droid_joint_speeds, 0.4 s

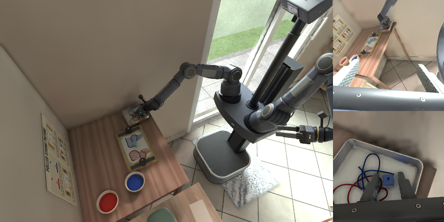R joints 6 74 0 51 101 -48 99, 726 -361 864, 39 -57 -73, -83 -56 0, 35. L joints 46 -23 -25 119 37 99 20, 215 315 1213, 56 -71 -44, -80 -32 -51, 110. Torso joints 576. Base. Camera 896 501 1891, -27 -58 -77, -91 41 2

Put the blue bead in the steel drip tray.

[-0.05, -0.27, 0.07, 0.17, 0.06, -0.11, -0.11, 0.69, 0.00, 0.00, 0.00, 0.00, 0.00, 0.00, 0.00, 0.00, 0.000, 0.000, 0.000, 0.000]
